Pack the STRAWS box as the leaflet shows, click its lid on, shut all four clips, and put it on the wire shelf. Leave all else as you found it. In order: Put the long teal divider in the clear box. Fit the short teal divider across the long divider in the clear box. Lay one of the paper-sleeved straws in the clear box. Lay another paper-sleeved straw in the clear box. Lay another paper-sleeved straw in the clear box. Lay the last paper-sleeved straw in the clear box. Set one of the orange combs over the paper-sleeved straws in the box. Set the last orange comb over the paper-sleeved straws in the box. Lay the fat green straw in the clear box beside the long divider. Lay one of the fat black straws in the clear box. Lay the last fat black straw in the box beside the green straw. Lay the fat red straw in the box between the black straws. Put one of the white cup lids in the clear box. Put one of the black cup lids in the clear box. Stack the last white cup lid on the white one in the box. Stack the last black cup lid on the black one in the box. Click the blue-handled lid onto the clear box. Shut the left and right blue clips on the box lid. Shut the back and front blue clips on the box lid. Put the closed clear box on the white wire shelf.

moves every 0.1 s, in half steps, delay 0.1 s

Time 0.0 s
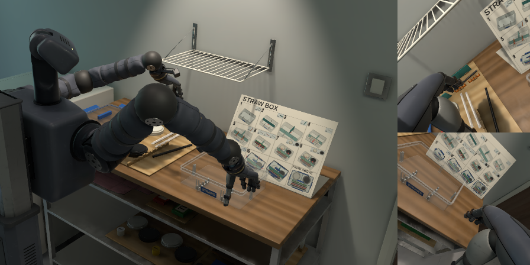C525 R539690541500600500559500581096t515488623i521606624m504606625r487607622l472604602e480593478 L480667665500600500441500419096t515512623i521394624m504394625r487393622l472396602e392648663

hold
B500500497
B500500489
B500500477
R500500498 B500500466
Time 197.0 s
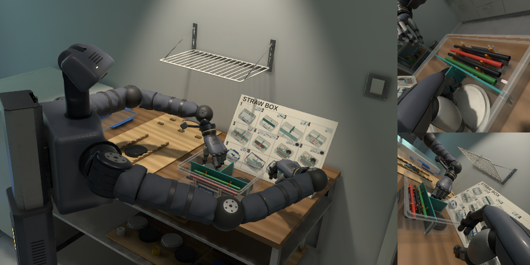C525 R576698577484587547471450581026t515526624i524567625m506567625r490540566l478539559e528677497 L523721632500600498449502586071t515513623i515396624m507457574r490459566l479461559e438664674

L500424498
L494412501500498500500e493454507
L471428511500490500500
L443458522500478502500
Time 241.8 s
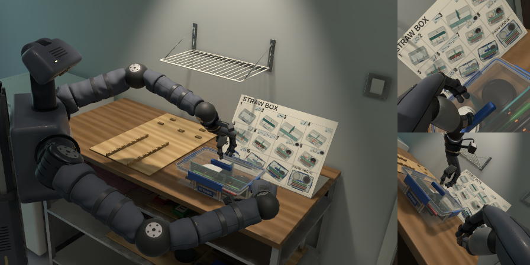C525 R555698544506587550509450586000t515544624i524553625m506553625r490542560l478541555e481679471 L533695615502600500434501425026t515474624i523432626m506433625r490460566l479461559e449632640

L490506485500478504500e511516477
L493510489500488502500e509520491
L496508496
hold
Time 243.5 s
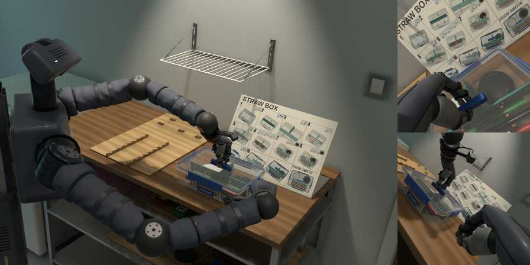C525 R555698544506587550509450586000t515544624i524553625m506553625r490542560l478541555e481680471 L531702613499600500443500418011t515467624i523441626m506441626r490460566l479461559e452642639

Lt502479492i498511496m499509495
L498492500m499510495r500500497l501500497
L498482500t502480493i499512496m499511495r500500497
L500472500l501499497
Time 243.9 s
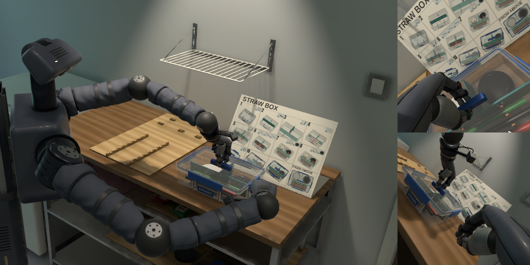C525 R555699544506587550509450586000t515544624i524553625m506553625r490542560l478541555e481680471 L531701613499600500443500418009t515465624i524442625m506441625r490460563l479461557e452642639

L500462502i498511496r500500497
L489448507
L476442516t502479492r500500497l500500498
L454444531500498498500
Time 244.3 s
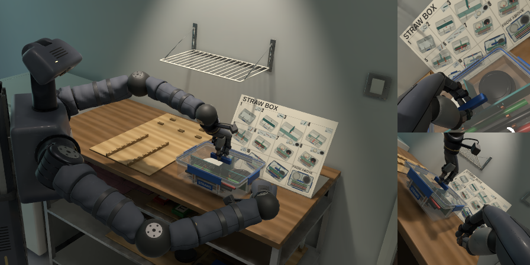C525 R555699544506587550509450586000t515544624i524553625m506553625r490542560l478541555e481680471 L528691615500600500443500418009t515466624i523442625m506442626r490460559l479460554e450637642

L435450545500496498500e461456566
L424448554500496500500r500499498l500499498e450454573
L420448556502496502500e444460572
L420448556502496500500e440466570
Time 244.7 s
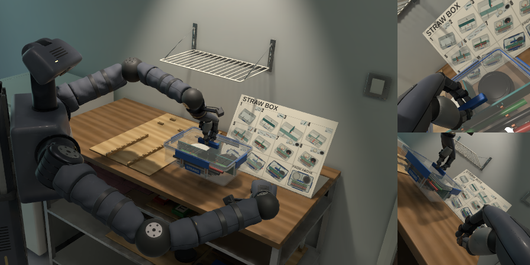C525 R555698544506587550509450586000t515544624i524553625m506553625r490542560l478541555e481680471 L514682625500600501445501416009t515466624i523442625m506442626r490459557l479459552e439628658

L420448556500496500500e434468567
L419446558500496500500r499499499l500499499e431472563
L421446560500496502500e430476557
L423450558500496502500e428480553
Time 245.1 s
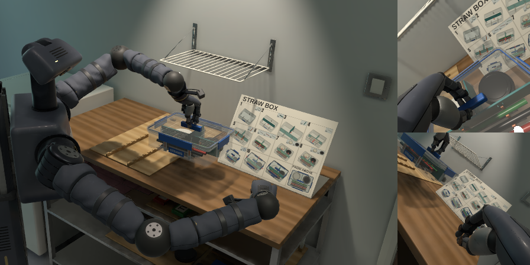C525 R555699544506587550509450586000t515544624i524553625m506553625r490542560l478541555e481680471 L497671638501600501448501415009t515466624i523442625m506442626r490458556l478458551e425622672

L428452553500496502500r500498499e429484547
L439458546e440490536
L450464537500498500500e449494529
L463472526500498500500e464496518
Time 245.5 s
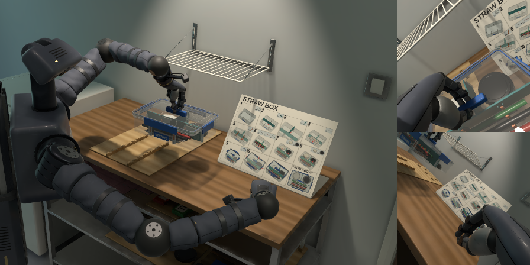C525 R555698544506587550509450586000t515544624i524553625m506553625r490542560l478541555e481680471 L484663649501600501449501414009t515466624i523442625m506442626r490457555l478458550e411620681

L476480518e477498512
L489488509e489498505
L496494502e498498500
Le500498498
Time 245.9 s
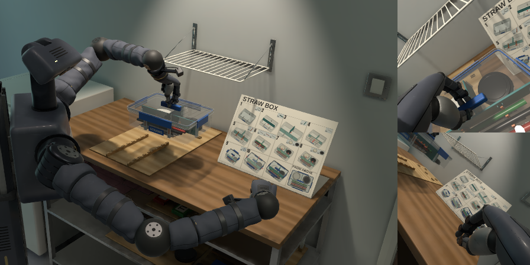C525 R555698544506587550509450586000t515544624i524553625m506553625r490542560l478541555e481679471 L480661651501600501450501413009t515466624i523442625m506442626r490457555l478458550e407620683

hold
hold
hold
hold
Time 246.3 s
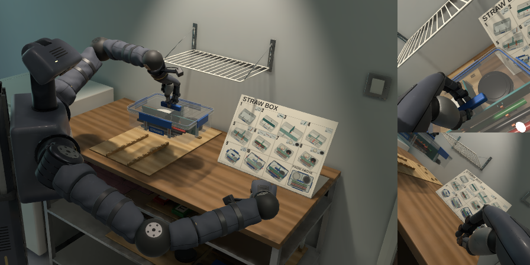C525 R555698544506587550509450586000t515544624i524553625m506553625r490542560l478541555e481680471 L480661651500600501450501413009t515466624i523442625m506442626r490457555l478458550e407620683

L498494500
hold
hold
hold
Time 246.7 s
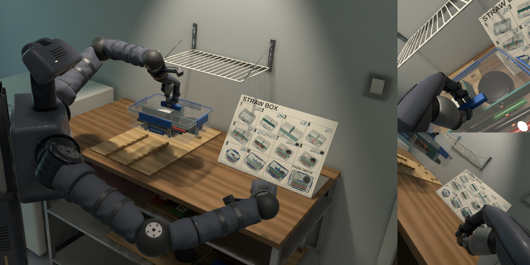C525 R555698544506587550509450586000t515544624i524553625m506553625r490542560l478541555e481680471 L480661651500600501450501413009t515466624i523442625m506442626r490457555l478458550e407620683

hold
R498496500 L498492500
R498486500e500486498 L498484500e500484498
R500474500e500474500 L498470500e500472498
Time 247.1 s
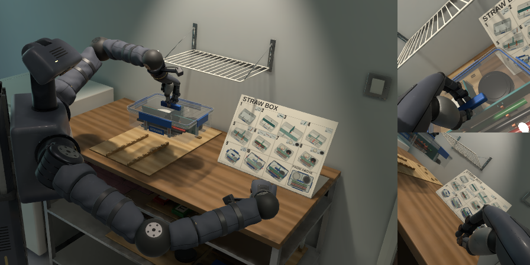C525 R555697544506587550510450586000t515544624i524553625m506553625r490542560l478541555e481678471 L480660651500600501450501413009t515466624i523442625m506442626r490457555l478458550e407619683

R500464498e500464500 L498460498e502462498
R498456500e500458500 L498452498e502456498
R498446500e500454498 L498444498e500452496
R498448500e500456498 L498446500e500454496
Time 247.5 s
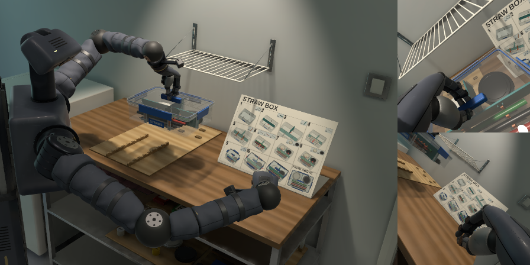C525 R555688545506587550509450586000t515544624i524553625m506553625r490542560l478541555e481669471 L480650651500600501450501413009t515466624i523442625m506442626r490457555l478458550e407610682

R498456498e500460500 L498452500e500458498
R498460498e500460500 L498456500e502458498
R500460500e500460500 L498456500e502458498
R500460500e500460500 L498456500e502458498
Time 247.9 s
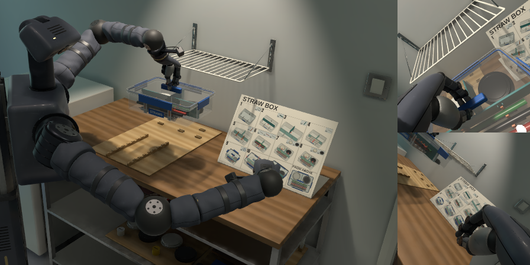C525 R555678544506587550509450586000t515544624i524553625m506553625r490542560l478541555e481660471 L480641651500600501450501413009t515466624i523442625m506442626r490457555l478458550e407601682

R498460500e500460500 L498456498e502458498
R498458500e500460500 L498454498e502456498
R498456500e500458500 L498454500e502456498
R498456500e500456500 L500450500e502454498
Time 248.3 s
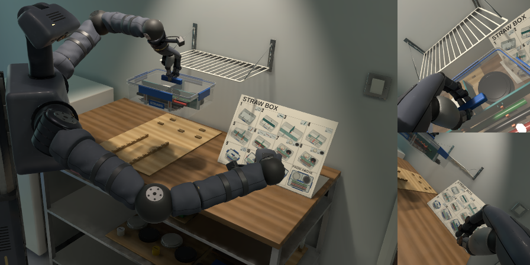C525 R555668545506587550509450586000t515544624i524553625m506553625r490542560l478541555e481651471 L480630651500600501450501413009t515466624i523442625m506442626r490457555l478458550e407591682

R498454498e500454498 L500450500e502454498
R500454498e500456498 L498452498e500454498
R500460498e500460500 L498456498e500458498
R498462500e500462500 L498458500e502460498
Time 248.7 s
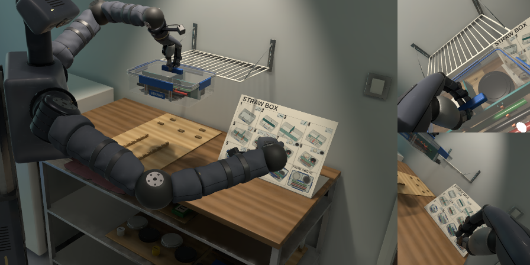C525 R555659544506587550509450586000t515544624i524553625m506553625r490542560l478541555e481642471 L480621651500600501450501413009t515466624i523442625m506442626r490457555l478458550e407582682

R498460500e500462500 L498456500e502458498
R498462500e500460500 L498458500e502458498
R498470500e498462500 L498466500e502460500
R500480498e498474500 L498478498e502474500
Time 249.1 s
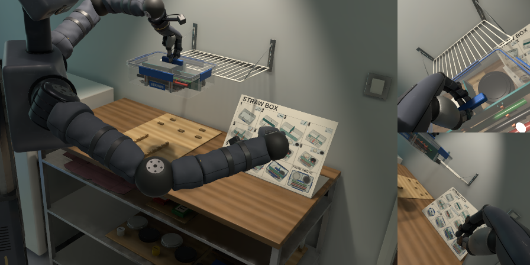C525 R555652544506587550509450586000t515544624i524553625m506553625r490542560l478541555e481633471 L480614651500600501450501413009t515466624i523442625m506442626r490457555l478458550e407573683

L498488498
R500498500
hold
hold
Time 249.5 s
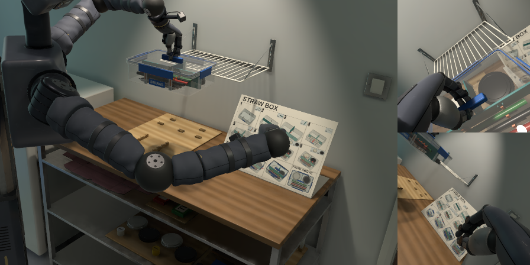C525 R555651545506587550509450586000t515544624i524553625m506553625r490542560l478541555e481632471 L480614651500600501450501413009t515466624i523442625m506442626r490457555l478458550e407572683

hold
hold
B500500497
B500500485
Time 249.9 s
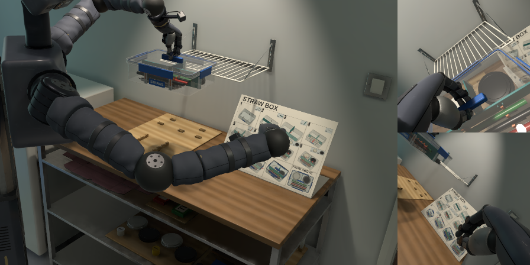C525 R555651544506587550510450586000t515544624i524553625m506553625r490542560l478541555e481632471 L480613651501600501450501414009t515466624i523442625m506442626r490457555l478458550e407572683

B500500466
R499498492 L501494494 B500500452
R499500490502502500500 L501494490502500500500 B500500449
R499500494 L501494492 B500500456
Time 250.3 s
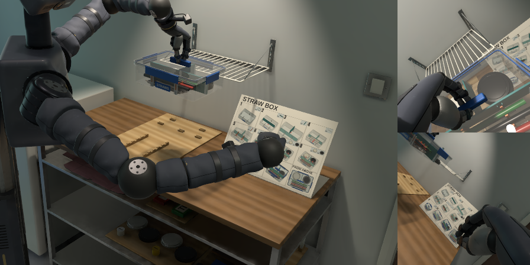C525 R551651518513586549523450583000t515544624i524553625m506553625r490542560l478541555e469632458 L493613635501600502438502422009t515466624i523442625m506442626r490457555l478458550e423572678

B500500471
L495496508t501480492m500511494
R497496512 L495496512
hold
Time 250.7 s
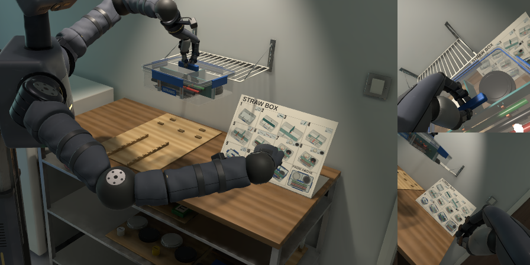C525 R550651513515586548525450583000t515544624i524553625m506553625r490542560l478541555e463632453 L495613632501600501435501424009t515466624i523442625m507442625r490457555l478458550e429572675

hold
hold
hold
hold
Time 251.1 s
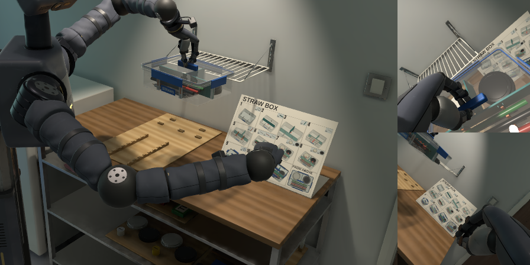C525 R550651513515586548525450583000t515544624i524553625m506553625r490542560l478541555e464632454 L495613631501600502435502424009t515466624i523443625m507442625r490457555l478458550e429572675

hold
hold
hold
hold
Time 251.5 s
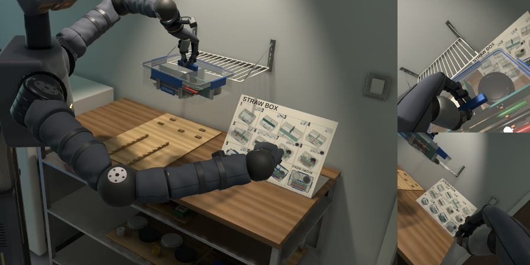C525 R550651513515586548525450583000t515544624i524553625m506553625r490542560l478541555e464632454 L495613632501600501436502424009t515466624i523443625m507442625r490457555l478458550e429572675

hold
hold
hold
hold
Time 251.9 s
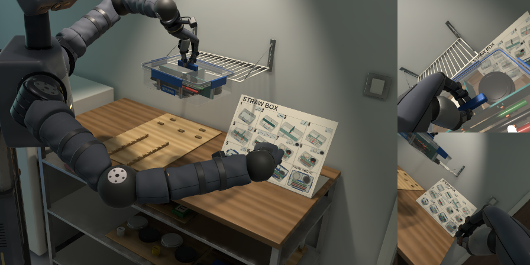C525 R550651513515586548525450583000t515544624i524553625m506553625r490542560l478541555e464632454 L495613632501600501436502424009t515466624i523443625m507442625r490457555l478458550e429572675

hold
hold
hold
hold
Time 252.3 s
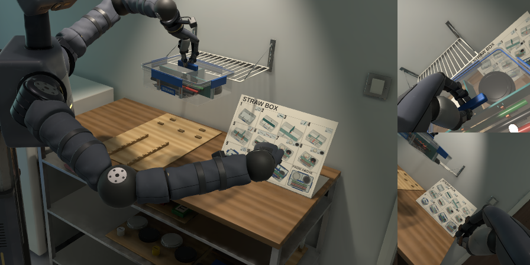C525 R550651513515586548525450583000t515544624i524553625m506553625r490542560l478541555e464632453 L495613631501600502435502424009t515466624i523443625m507442625r490457555l478458550e429572675

hold
hold
L493490513500498500500
L489484531500496500500
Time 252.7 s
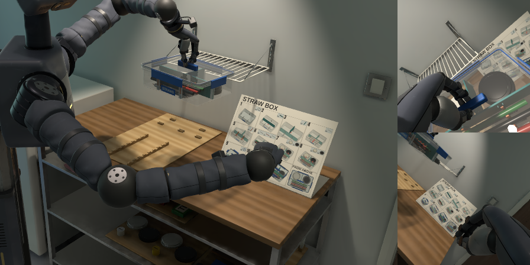C525 R550651513515586548525450583000t515544624i524553625m506553625r490542560l478541555e464632453 L495613633501600502436502423009t515466624i523443625m507442625r490457555l478458550e428572676

L483476548498496500500
L477472560498494500500
L474470570500492500500
L474468572500494500500t502480493
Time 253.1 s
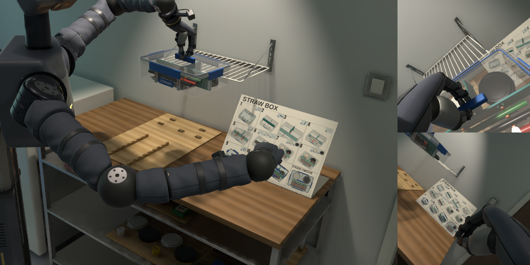C525 R550651513515586548525450583000t515544624i524553625m506553625r490542560l478541555e464632454 L490607647501600501440501420009t515466624i523443625m507442625r490457555l478458550e420575682

L477470564500494500500e455506525
L480474554500494500500e462502518
L484480538500496502500
L489486525500496502500
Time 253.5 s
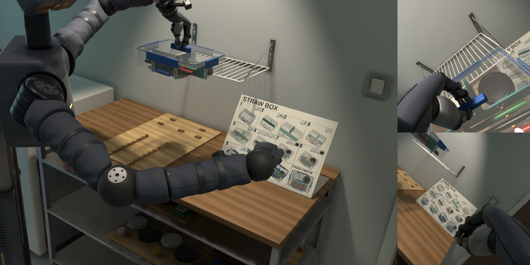C525 R550651513515586548525450583000t515544624i524553625m506553625r490542560l478541555e464632454 L487603658500600500443500418009t515466624i523443625m507442625r490457555l478458550e412576687

L495490512500498500500
hold
hold
hold
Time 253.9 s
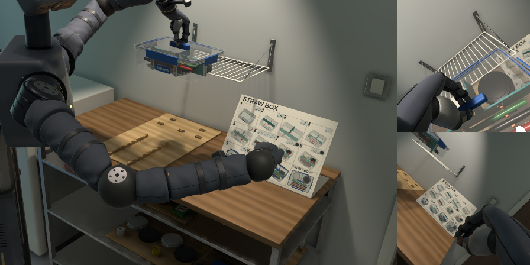C525 R550651513515586548525450583000t515544624i524553625m506553625r490542560l478541555e464632454 L486603659500600500443500418009t515466624i523443625m507442625r490457555l478458550e411577688

hold
hold
L498496498
hold
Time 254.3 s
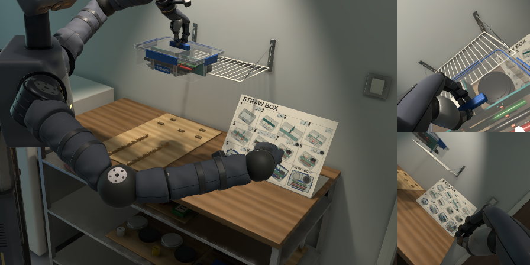C525 R550651513515586548525450583000t515544624i524553625m506553625r490542560l478541555e464632453 L486603659500600500443500418009t515466624i523443625m507442625r490457555l478458550e411576688

hold
hold
L509496513
L519496528
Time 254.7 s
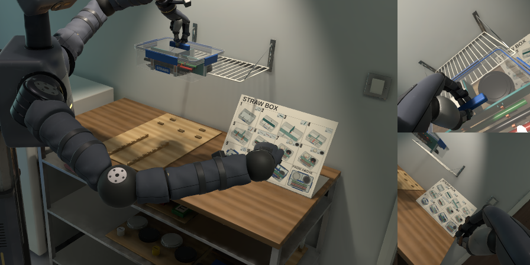C525 R550651513515586548525450583000t515544624i524553625m506553625r490542560l478541555e464632453 L487603660500600500443500418009t515466624i523443625m507442625r490457555l478458550e411577688

L530496543
L536498556t503479492i499509496
L541500565
L545498567500498498500
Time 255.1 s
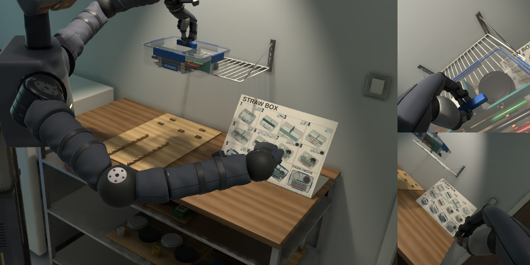C525 R550651513515586548525450583000t515544624i524553625m506553625r490542560l478541555e464632453 L496603674499600500443499418009t515466624i524442625m507442625r490457555l478458550e413579688

L547496567e513500495
L547496567e517498492
L547496567e521500490
L547498569e527502489
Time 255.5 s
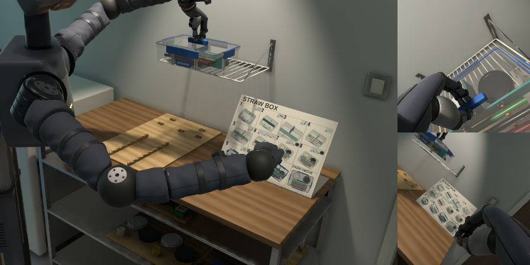C525 R550651513515586548525450583000t515544624i524553625m506553625r490542560l478541555e464632453 L507604689500600499444499417009t516466624i524442625m507442625r490457555l478458550e417579686

L547496569e532502485
L547498567e538502480
L545496563502498498500e539502476
L542496559e543500472
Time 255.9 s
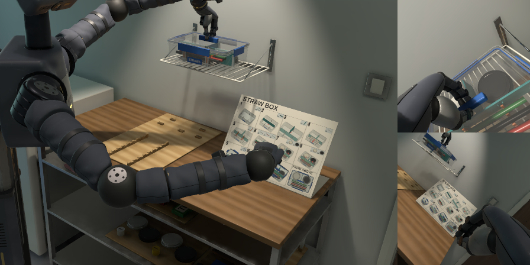C525 R550651513515586548525450583000t515544624i524553625m506553625r490542560l478541555e464632453 L517605704500600500445499417009t516466624i524442625m507442625r490457555l478458550e425580682

L533498548e539502476
L524504535e530506481
L514512520e517510492
L507516507e504506498
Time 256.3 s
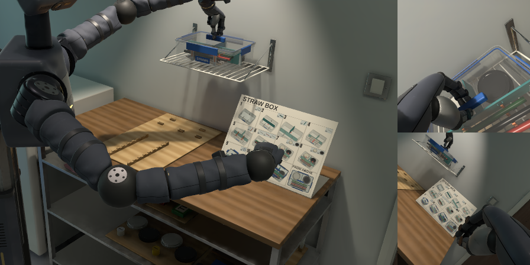C525 R550651513515586548525450583000t515544624i524553625m506553625r490542560l478541555e464632453 L522607711500600500445500417009t516466624i524442625m507442625r490457555l478458550e432582678

L502514500
L498510498
L496508498
L498506498
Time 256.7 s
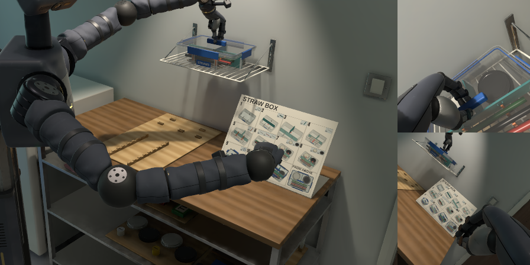C525 R550651513515586548525450583000t515544624i524553625m506553625r490542560l478541555e464632453 L523611712500600500445500417009t516466624i524442625m507442625r490457555l478458550e431583679

L498508498
L498510498
hold
hold
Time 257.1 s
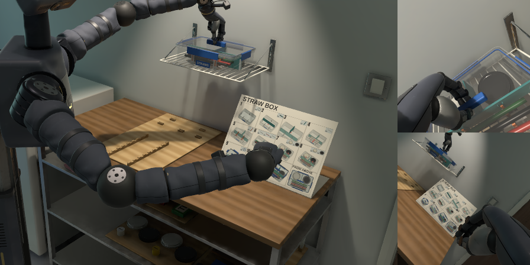C525 R550651513515586548525450583000t515544624i524553625m506553625r490542560l478541555e464632454 L522612711501600500445501417009t516466624i524442625m507442625r490457555l478458550e431583680

hold
hold
L500500500
L498498498t501485495i498507498m499508496
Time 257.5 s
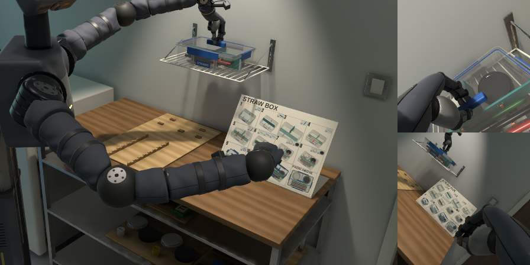C525 R550651513515586548525450583000t515544624i524553625m506553625r490542560l478541555e464632454 L523612711501600500445501417009t516466624i524442625m507442625r490457555l478458550e431583680

L500498498t500495499i499502500m499503499
Lt500501500i500499500m500499500
L498498500t500502500i501498500m500498500
Lt500503499i501497499m501497499
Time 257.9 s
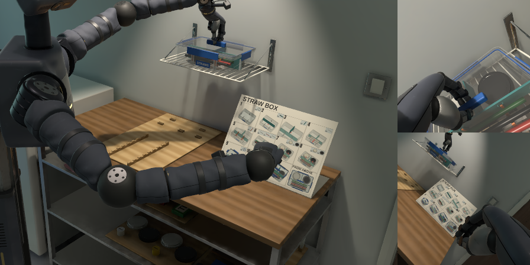C525 R550651513515586548525450583000t515544624i524553625m506553625r490542560l478541555e464632454 L523611711500600500445500417012t516468624i524440625m507440625r490457555l478458550e431583680

Lt500504500i500496500m500496500
Lt500508500i500492500m500491500r500502504l500502504
Lt500506500i499493500l500501503
Lr500502507l501502506
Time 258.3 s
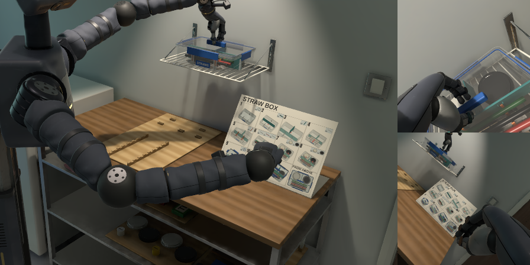C525 R550651513515586548525450583000t515544624i524553625m506553625r490542560l478541555e464632454 L522611711500600500445500417028t516475624i524432625m507432625r490459559l478459553e431583680

Ll500501502
Lt499501500i500499500r500500503l501502503
L500498500m499500500r500500502l501501503
L500496500r500501503
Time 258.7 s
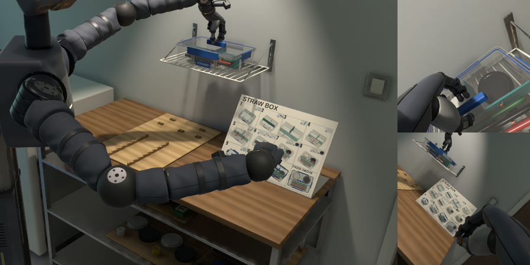C525 R550651513515586548525450583000t515544624i524553625m506553625r490542560l478541555e464632453 L522611711500600500445500417030t515476624i524431625m507431625r490459563l479461557e431583680

Lr500500502
L500496498r500500502l500500501
L500494500r500500501
L500490500
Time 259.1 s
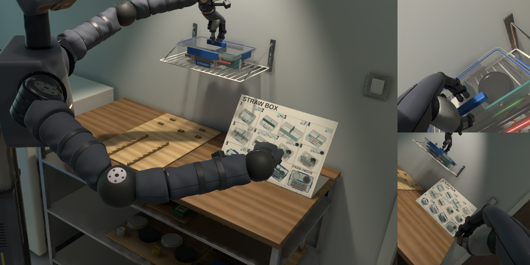C525 R550651513515586548525450583000t515544624i524553625m506553625r490542560l478541555e464632453 L523610711500600500445500417030t515476624i524431625m506431625r490459566l479462559e431583679

L498478500
L496466496
L488466483
L477474467
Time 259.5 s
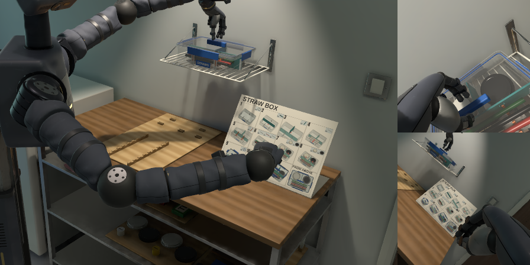C525 R550651513515586548525450583000t515544624i524553625m506553625r490542560l478541555e464632454 L522605709500600500445500417030t515476624i524431625m506431625r490460566l479462559e431580678

L462484446
L450490426
L443494417e449490525
L441494413
